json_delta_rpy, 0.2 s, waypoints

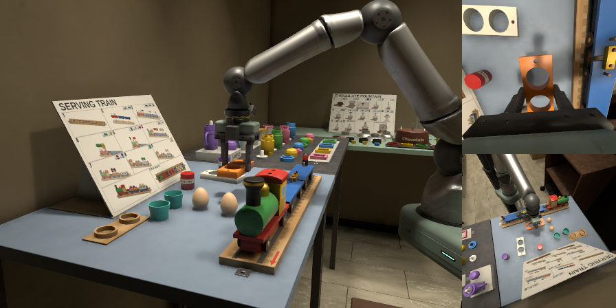R 570 -168 89, 1 0 -100, -85 52 -1, 55. Camera 742 759 318, -16 -97 -20, -99 16 1

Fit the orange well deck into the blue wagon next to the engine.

{"arm": {"position": {"x": -35.5, "y": 39.5, "z": 19.1}, "rotation": {"roll": 0.1, "pitch": 0.5, "yaw": 0.5}, "grip": 0.42}}
